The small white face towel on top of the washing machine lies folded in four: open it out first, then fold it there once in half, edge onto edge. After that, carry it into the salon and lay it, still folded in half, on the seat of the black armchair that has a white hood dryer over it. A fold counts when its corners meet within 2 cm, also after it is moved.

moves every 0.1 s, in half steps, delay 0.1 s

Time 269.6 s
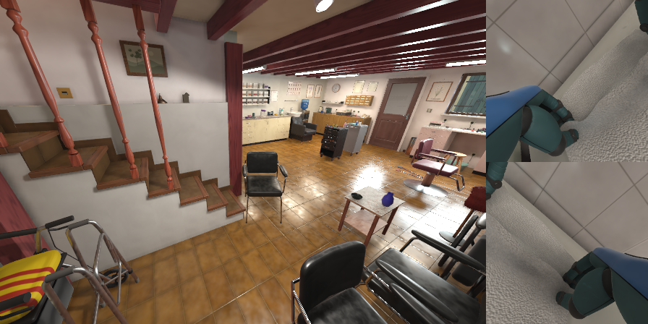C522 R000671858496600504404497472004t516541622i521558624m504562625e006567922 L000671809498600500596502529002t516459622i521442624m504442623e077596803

Rt503524488i499482492m500490496
Lm500507497
Lt503476489m500508497
Rm501490496 Li501518492
R500500504 L504500500
R501482502502498496500e492496521 L506482499501498497500i501519492
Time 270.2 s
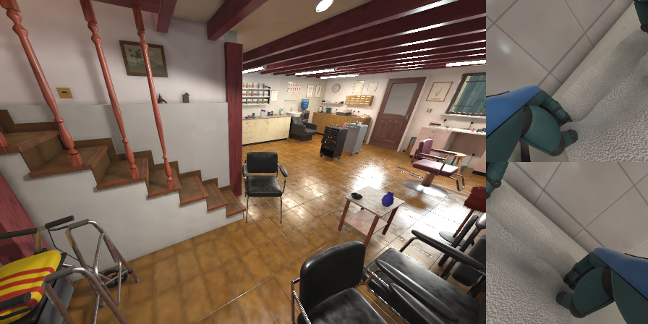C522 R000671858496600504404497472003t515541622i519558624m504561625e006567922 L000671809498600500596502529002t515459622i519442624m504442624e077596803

R503458498501498494500t504525488e491482527 L511458498501498494500t503475488
R507432496500496493500 L514432501501496494500
R517420497500496493500i501481492 L525420503500496493500
R522418498501494490500 L535418504502494492500m501508497
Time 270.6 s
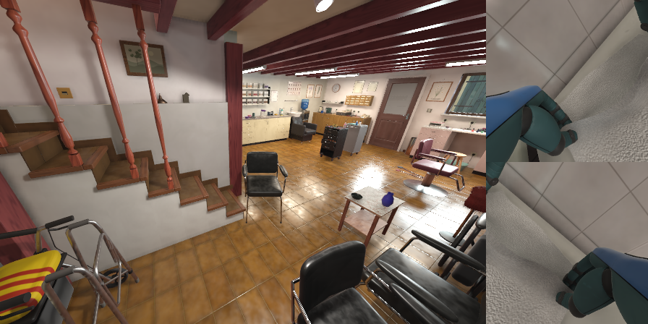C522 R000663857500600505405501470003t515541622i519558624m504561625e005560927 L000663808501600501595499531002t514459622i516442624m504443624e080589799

R528428499503492486500 L543426504504492488500
R532438499504490483500m500490496 L548438506507490484500
R538448500505488481500i495482492e502470518 L556448508507490481500e519458481
R542456503504488479500t500526487 L563456511507490481500t505474488
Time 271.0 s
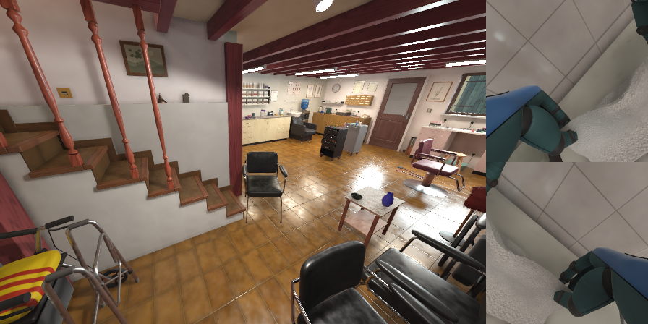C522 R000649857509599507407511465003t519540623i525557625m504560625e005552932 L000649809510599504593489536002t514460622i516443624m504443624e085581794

R546460507505488478500t500527487 L570460511508488479500
R546462507506488480500 L571464513508488479500i503519492
R541466505507488481500 L564466512507488481500i503520492
R534474505507490484500i496481492m501490496 L553472510508490486500
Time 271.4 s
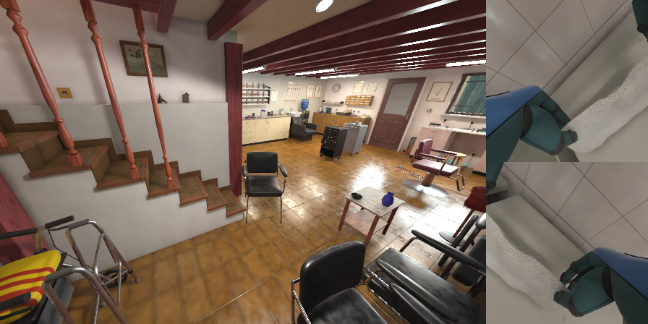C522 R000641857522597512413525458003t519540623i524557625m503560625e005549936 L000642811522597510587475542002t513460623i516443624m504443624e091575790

R524482504504494488500 L536480506505494490500t505473487m500508496
Rt500528487 L517490504503498493500
R504498502t499529486i492483492
Rm501490495 Lm501508497
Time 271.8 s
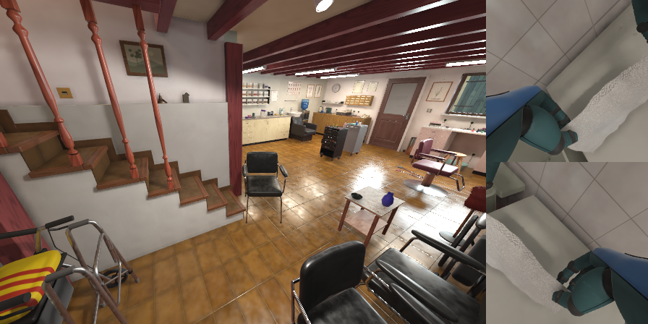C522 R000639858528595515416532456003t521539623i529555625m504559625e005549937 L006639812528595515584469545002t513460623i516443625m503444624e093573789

R502498503 L501498502
Rt500529486 Li503520491
Lm501509496
Lt504472487
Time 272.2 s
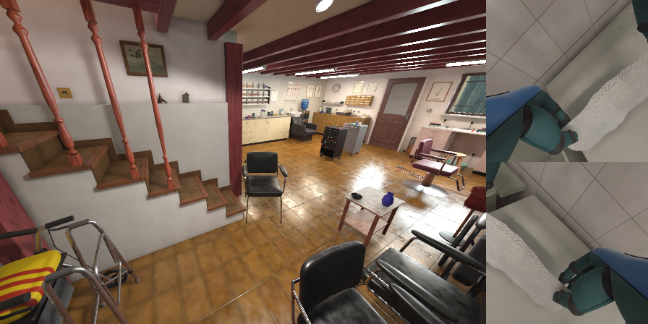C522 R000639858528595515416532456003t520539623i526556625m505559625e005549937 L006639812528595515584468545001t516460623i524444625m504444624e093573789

Lt503472486i493517492
Li491514493
R501498502 Lm500510495
Li493516492
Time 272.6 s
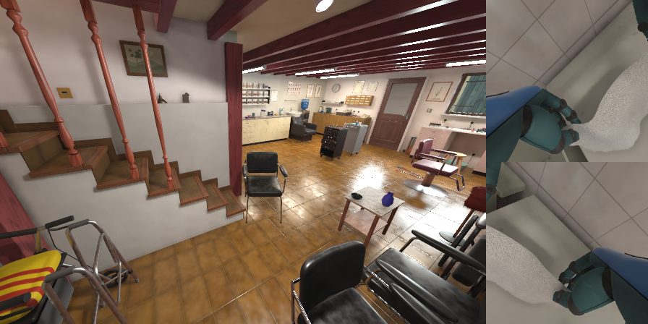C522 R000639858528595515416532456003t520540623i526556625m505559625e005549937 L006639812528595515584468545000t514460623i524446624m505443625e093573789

Lt506472486i497519491
hold
Li499519491
hold
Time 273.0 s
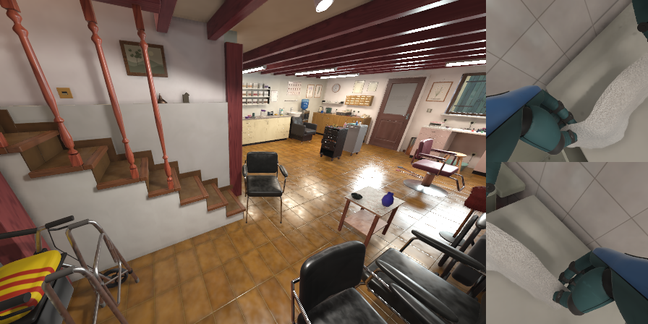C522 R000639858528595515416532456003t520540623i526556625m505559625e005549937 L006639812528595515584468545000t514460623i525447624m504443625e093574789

Li495517492
hold
Li498519491
hold
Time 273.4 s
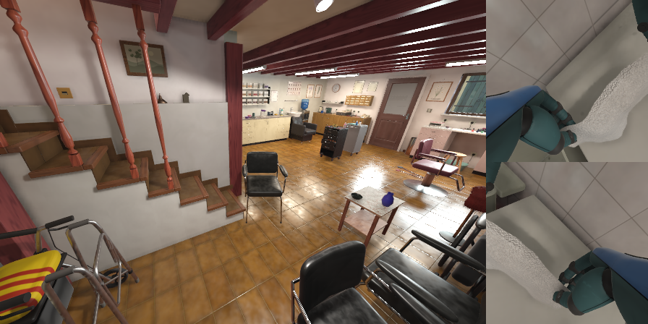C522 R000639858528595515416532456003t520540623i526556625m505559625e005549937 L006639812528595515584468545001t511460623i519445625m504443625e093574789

hold
Lt507471486
hold
hold
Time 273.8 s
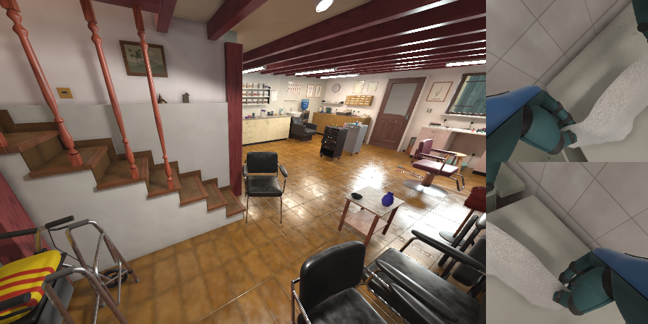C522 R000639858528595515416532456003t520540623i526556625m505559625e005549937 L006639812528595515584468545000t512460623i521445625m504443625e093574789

hold
hold
hold
hold
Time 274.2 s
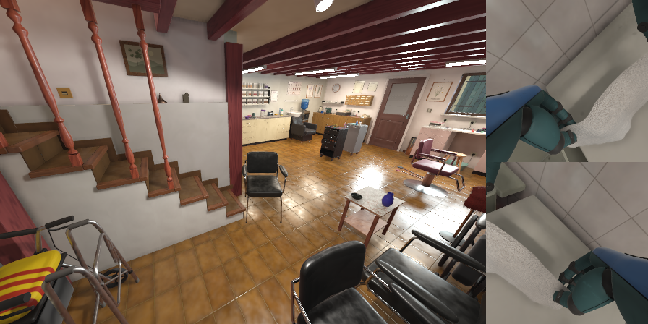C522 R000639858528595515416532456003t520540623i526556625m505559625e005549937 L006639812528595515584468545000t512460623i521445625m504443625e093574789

hold
hold
hold
hold
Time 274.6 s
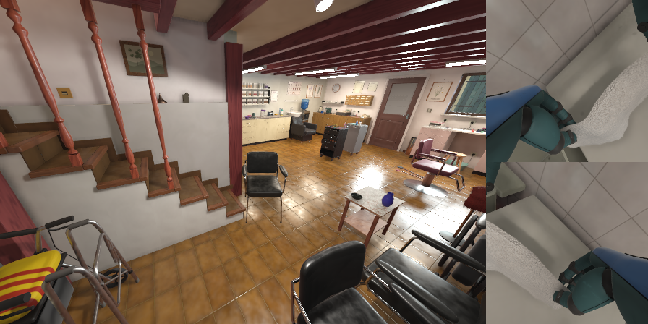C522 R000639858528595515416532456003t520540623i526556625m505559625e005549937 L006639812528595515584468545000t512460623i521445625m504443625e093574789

hold
hold
hold
hold
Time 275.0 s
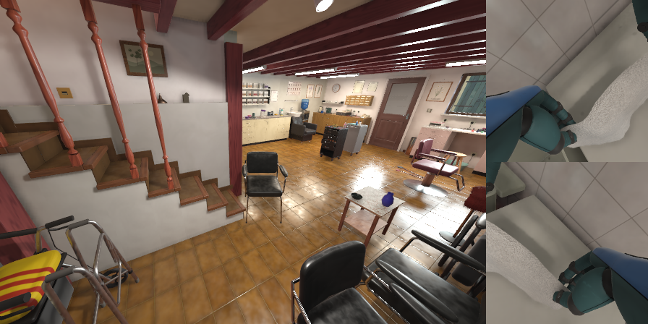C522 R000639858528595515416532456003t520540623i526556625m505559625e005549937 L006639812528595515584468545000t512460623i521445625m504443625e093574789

hold
hold
hold
R494512499498498501500 L493512497
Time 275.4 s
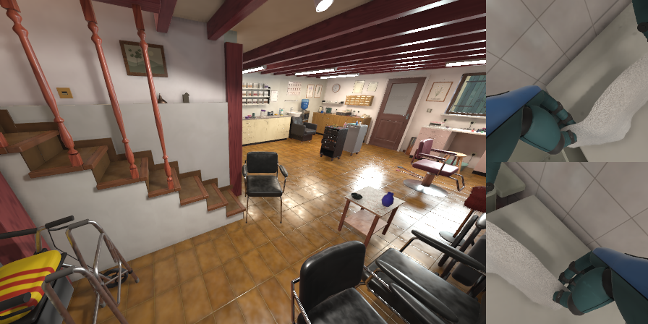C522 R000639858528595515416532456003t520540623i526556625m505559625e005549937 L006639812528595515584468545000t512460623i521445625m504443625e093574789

R484526493 L485524491499500503500
R472534489498500504500 L474532485
R463528483e500530474 L465528482498500504500
R460524480496500505500 L461524482496500505500
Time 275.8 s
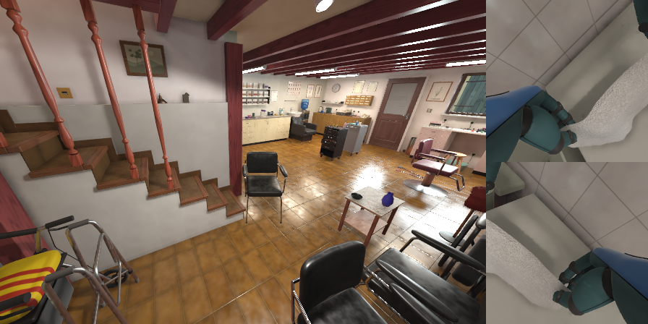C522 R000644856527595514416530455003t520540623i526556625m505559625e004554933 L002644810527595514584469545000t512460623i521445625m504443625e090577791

R460520480496500505500 L460520480497500507500
R462520481495500508500 L462520481498500508500
R462522481496500509500 L462522481496500509500e475516517
R463526483495500510500 L463526483494500509500
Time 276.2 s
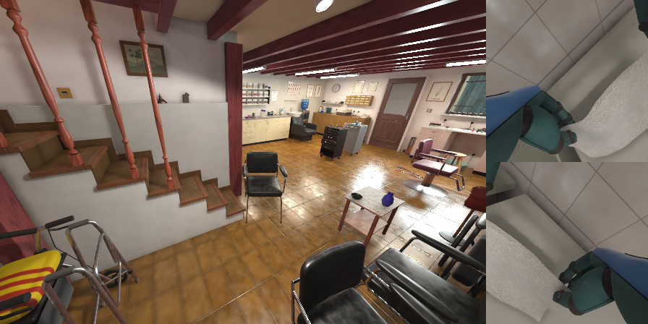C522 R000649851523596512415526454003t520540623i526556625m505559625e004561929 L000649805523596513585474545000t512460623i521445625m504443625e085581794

R464528484495500510500 L463526483494500509500
R466530483495500510500i494481491 L467532485495500510500
R470534486495500510500 L470534486495500510500
R474538485495500510500m500489495 L474538485495500510500
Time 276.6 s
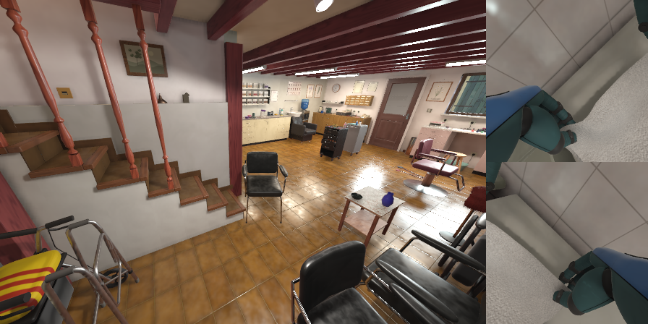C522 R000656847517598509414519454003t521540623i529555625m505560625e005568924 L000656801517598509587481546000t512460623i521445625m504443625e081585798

R477538489495500510500i490483492e509540473 L475536490495500510500
R479536489494500509500 L480534491495500510500
R483528492494500509500t500529486i494481491 L483530492495500510500
R491516496i502479491 L491516496
